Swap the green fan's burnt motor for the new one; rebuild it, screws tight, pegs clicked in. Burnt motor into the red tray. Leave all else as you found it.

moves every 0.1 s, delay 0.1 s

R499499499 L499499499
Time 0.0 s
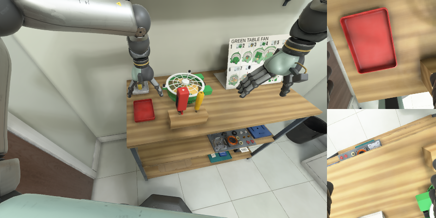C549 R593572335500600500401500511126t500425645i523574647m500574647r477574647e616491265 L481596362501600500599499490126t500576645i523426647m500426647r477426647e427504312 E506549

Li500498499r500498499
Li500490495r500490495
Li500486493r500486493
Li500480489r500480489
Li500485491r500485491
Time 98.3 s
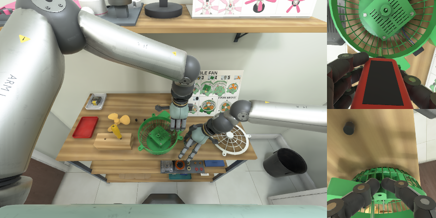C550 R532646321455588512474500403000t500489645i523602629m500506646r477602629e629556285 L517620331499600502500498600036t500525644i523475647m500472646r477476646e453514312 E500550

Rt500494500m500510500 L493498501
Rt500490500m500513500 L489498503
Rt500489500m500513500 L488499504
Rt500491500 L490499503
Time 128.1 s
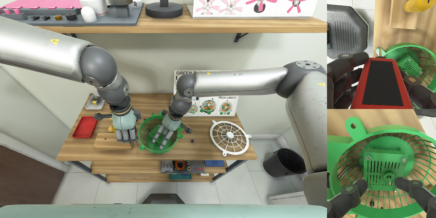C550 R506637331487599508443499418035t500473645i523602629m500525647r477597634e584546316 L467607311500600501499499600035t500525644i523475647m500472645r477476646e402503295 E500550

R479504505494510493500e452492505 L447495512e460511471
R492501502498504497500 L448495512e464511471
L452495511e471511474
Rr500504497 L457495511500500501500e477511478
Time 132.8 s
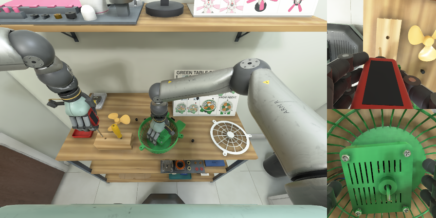C550 R498654335500600500433500426106t500437645i523561647m500561647r477561647e561548319 L428604322500600500500500600035t500525644i523475647m500472645r477476646e376511274 E500550

hold
Rt500501500
Rt500505500i500497500m500497500r500497500
Rt500506500i500495500m500495500r500496500
Rr500496500
Ri500495500m500495500r500496500
Ri500495500m500495500r500496500
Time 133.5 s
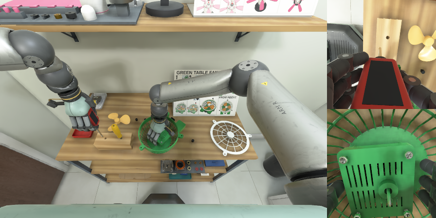C550 R498655335500600500433500426094t500442645i523554647m500554647r477555647e561549319 L428604322500600500500500600035t500525644i523475647m500472645r477476646e376511274 E500550

Rt500502500i500495500m500495500r500496500
Rt500503500i500495500m500495500r500496500
Rt500504500i500495500m500495500r500496500
Rt500504500i500495500m500495500r500496500
Rt500502500i500495500m500495500r500495500
Rt500499500i500501500m500501500r500495500
Ri500501500m500501500r500495500
Rt500504501i500499500m500499500r500501500
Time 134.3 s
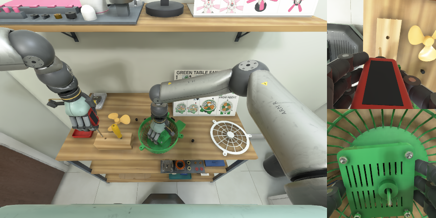C550 R498655335500600500433500426087t500444645i523548647m500549647r477549647e561549319 L428604322500600500500500600035t500525644i523475647m500472645r477476646e376511274 E500550

Rt500514501i500494500m500494500r500496500
Rt500523500i500489500m500489500r500492500
Rt500526499i500487500m500487500r500487500
Ri500486500m500486500
Rt500525498i500485499m500486499r500486499
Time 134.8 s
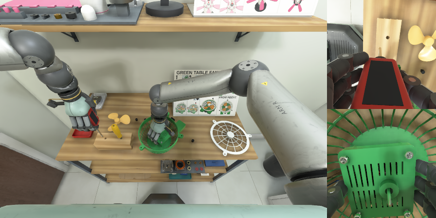C550 R498655335500600500433500426083t500447645i523548647m500548647r477548647e561549319 L428604322500600500500500600035t500525644i523475647m500472645r477476646e376511274 E500550

Ri500486499
hold
hold
R501496499
R501492499
R501492499
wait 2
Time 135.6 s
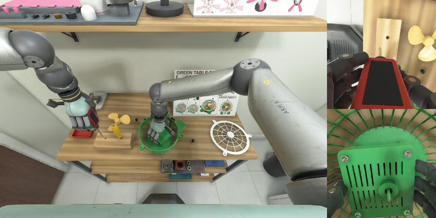C550 R498653335501600500433500426083t500447645i523547647m500548646r477548647e561548319 L428604322500600500500500600035t500525644i523475647m500472645r477476646e376511274 E500550

R500497499
R501487499
R501475499
R502462499
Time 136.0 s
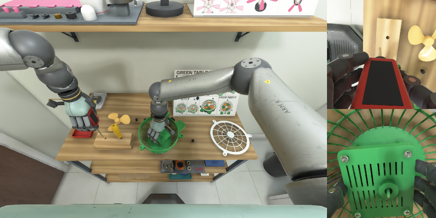C550 R498650335500600500432500426083t500447645i523547647m500548646r477548647e563544319 L428604322500600500500500600035t500525644i523475647m500472645r477476646e376511274 E500550

R506456500e506465497
R521463505e517462495
R538477511e531475494
R547489515
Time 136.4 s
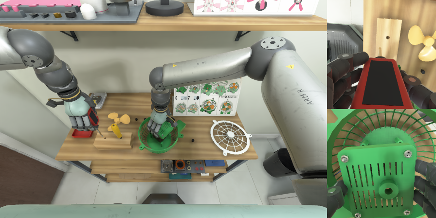C550 R504633337500600500432501426083t500447645i523547647m500548646r477548647e571531317 L428603322500600500500500600035t500525644i523475647m500472645r477476646e376511274 E500550

R551497516500501500500
R551499517
R550499516500501500500
R551499516
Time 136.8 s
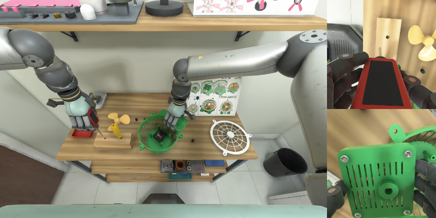C550 R525632344500600500432500427083t500447645i523547647m500548646r477548647e587530313 L428603322500600500500500600035t500525644i523475647m500472645r477476646e375511273 E500550

R551500516e529497489
R551503516500501499500e526504490
R547509515e523508491
R539523511
